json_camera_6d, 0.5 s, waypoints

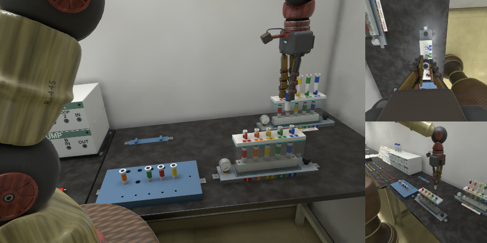R 321 -87 741, 8 90 43, 6 43 -90, 14. Base. Camera 1352, -9 -90 -43
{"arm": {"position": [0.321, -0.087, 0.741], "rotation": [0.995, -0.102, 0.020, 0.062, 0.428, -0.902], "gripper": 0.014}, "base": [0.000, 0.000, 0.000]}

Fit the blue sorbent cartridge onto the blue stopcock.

{"arm": {"position": [0.344, -0.054, 0.758], "rotation": [0.994, -0.109, 0.022, 0.067, 0.427, -0.902], "gripper": 0.007}, "base": [0.000, 0.000, 0.000]}
